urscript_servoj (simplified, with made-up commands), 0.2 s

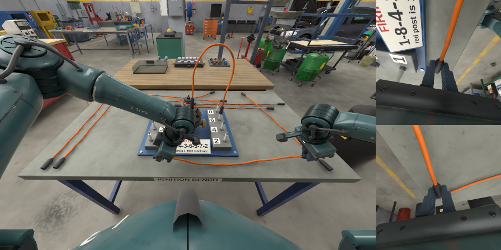R joints 106 76 -120 116 -114 92 -49, 379 -453 57, 1 -45 -89, 100 0 1, 15. L joints 106 12 -119 109 -85 89 -4, 377 106 58, 5 45 -89, -100 10 -1, 15. Torso joints 331. Base. Head 0 43. Camera 112 0 464, 73 0 -68, 0 -100 0
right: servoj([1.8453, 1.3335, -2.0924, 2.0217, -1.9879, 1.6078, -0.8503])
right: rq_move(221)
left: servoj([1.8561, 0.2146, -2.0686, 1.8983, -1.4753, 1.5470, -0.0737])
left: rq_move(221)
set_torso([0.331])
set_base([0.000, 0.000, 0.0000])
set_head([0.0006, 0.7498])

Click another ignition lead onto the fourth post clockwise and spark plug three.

right: servoj([1.9103, 1.3859, -2.0056, 2.0615, -1.8200, 1.6394, -0.8811])
right: rq_move(255)
left: servoj([1.9210, 0.3589, -1.9881, 2.0068, -1.4411, 1.4998, -0.0760])
left: rq_move(255)
set_base([0.000, 0.000, 0.0001])
set_head([-0.0010, 0.7495])
